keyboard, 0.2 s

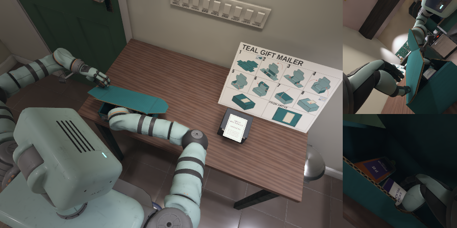R -152 871 468, -1 100 1, 38 -1 92, 58, tips 12 4 104, 18 74 106, 3 74 105. L -276 760 575, 57 80 -18, -76 60 25, 23, tips 14 -22 105, 18 -57 105, 3 -57 105. Base. Camera 1686, 2 87 49, 100 -2 0

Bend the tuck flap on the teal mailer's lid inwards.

R> a1 f5 x15 thumb 0 -1 0 index 0 2 0 middle 0 2 0 L> a10 r17 w11 k1 q2 l5 z38 thumb 2 0 0
